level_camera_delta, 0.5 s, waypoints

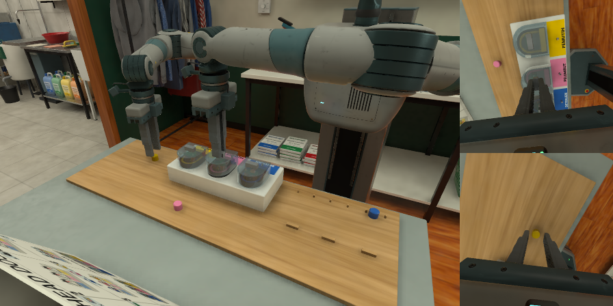R -262 425 768, 0 100 0, 25 0 97, 36. L -38 347 611, 1 100 -1, 49 0 87, 12. Camera 1327, -1 50 86, 100 3 0

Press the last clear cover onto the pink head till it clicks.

R500500500 L500513500501500501488
